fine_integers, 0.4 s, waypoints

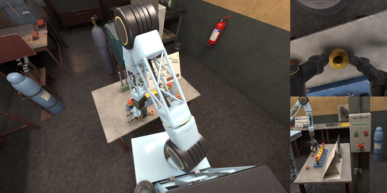R 418 148 33, 0 1 -100, 5 100 1, 34, tips 0 -30 175, 30 113 166, 0 28 178, -30 117 163. Camera 11 189 928, 57 -12 -82, -20 -98 0
41803,14807,3300,-837,-31356,-112,3432,0,-3008,17496,3034,11349,16644,0,2754,17761,-3034,11692,16344

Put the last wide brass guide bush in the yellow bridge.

42042,14596,6013,-840,-31358,-112,1967,0,-356,16524,3034,10805,17017,0,-1359,15863,-3034,10400,17203
